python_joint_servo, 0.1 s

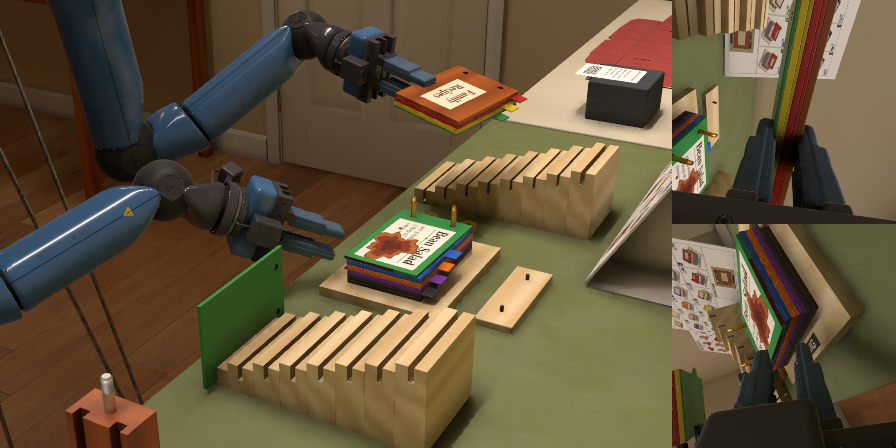R joints -49 -11 118 -31 -47 122, 452 81 881, 83 38 -41, -37 -18 -91, 20. L joints 37 1 121 67 -75 -142, 538 312 1014, 87 -46 -18, 17 -7 98, 19. Torso joints 616. Base. Camera 711 -1056 1476, -19 88 -44, 98 21 -1
right.servo_j([-0.850, -0.191, 2.052, -0.533, -0.825, 2.129])
right.gripper.move(0.020)
left.servo_j([0.644, 0.010, 2.120, 1.168, -1.309, -2.474])
left.gripper.move(0.019)
torso.move(0.616)
base.move(0.000, 0.000, 0.000)

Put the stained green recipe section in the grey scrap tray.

right.servo_j([-0.859, -0.184, 2.012, -0.635, -0.792, 2.235])
left.servo_j([0.645, 0.008, 2.120, 1.174, -1.305, -2.479])
left.gripper.move(0.001)
